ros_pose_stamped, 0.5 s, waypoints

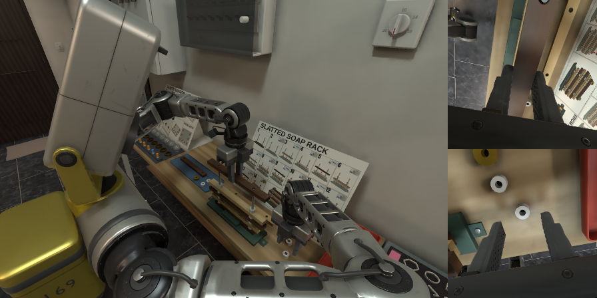R 426 -222 836, 0 0 -100, 1 -100 0, 44. L 406 -10 980, 0 -1 -100, 100 1 0, 23. Base. Camera 22 -416 1425, 55 66 -52, 76 -65 -1
right_pose: {position: {x: 0.4263, y: -0.2218, z: 0.8360}, orientation: {x: -1.000, y: -0.007, z: -0.001, w: 0.001}}
right_gripper: {position: 0.0441}
left_pose: {position: {x: 0.4058, y: -0.0097, z: 0.9798}, orientation: {x: 0.702, y: 0.712, z: -0.003, w: 0.002}}
left_gripper: {position: 0.0231}
base: {forward: 0.0000, left: 0.0000, turn_left: 0.000}

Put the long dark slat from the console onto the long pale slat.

left_pose: {position: {x: 0.4060, y: -0.0098, z: 0.9201}, orientation: {x: 0.702, y: 0.712, z: -0.003, w: 0.002}}
left_gripper: {position: 0.0171}
base: {forward: 0.0001, left: 0.0000, turn_left: 0.000}
